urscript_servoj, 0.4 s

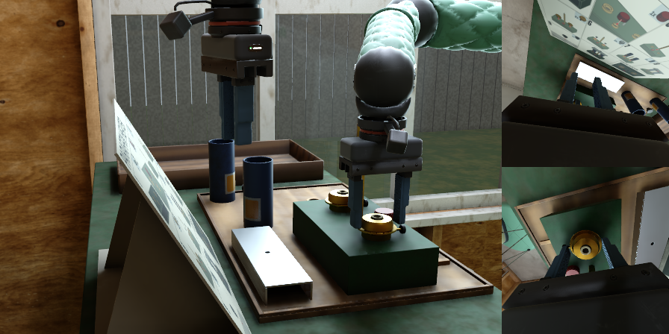R joints 96 -8 -99 81 -83 81 -28, 669 366 100, 0 1 -100, 90 44 0, 60. L joints 111 58 -107 84 101 -92 -118, 852 512 251, 0 0 -100, 61 -79 0, 29. Torso joints 613. Camera 690 1215 388, 19 -95 -24, -98 -20 -1
servoj([1.6684, -0.1339, -1.7298, 1.4093, -1.4529, 1.4056, -0.4962]) # right
rq_move(116) # right
servoj([1.9373, 1.0099, -1.8688, 1.4681, 1.7553, -1.5978, -2.0530]) # left
rq_move(187) # left
set_torso([0.613])

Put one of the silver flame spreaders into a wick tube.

servoj([1.7014, -0.1340, -1.7010, 1.4412, -1.4291, 1.4312, -0.4608]) # right
servoj([1.9379, 1.0105, -1.8686, 1.4695, 1.7551, -1.5980, -2.0524]) # left
